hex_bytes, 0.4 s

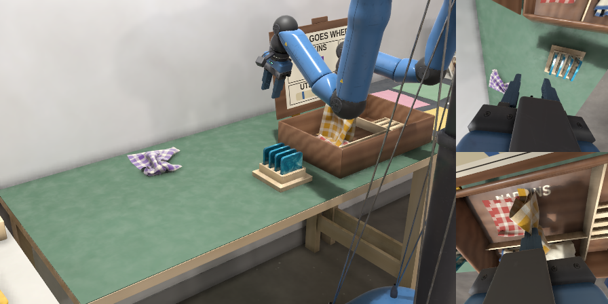R 411 743 1956, -3 100 -3, 81 5 59, 2. L 134 589 1743, -16 96 23, 56 28 -78, 45. Base. Camera 1678, 0 42 91, 100 1 0

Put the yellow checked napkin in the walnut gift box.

7FE99F9309F68137FFF7580080080080080080085B800800800
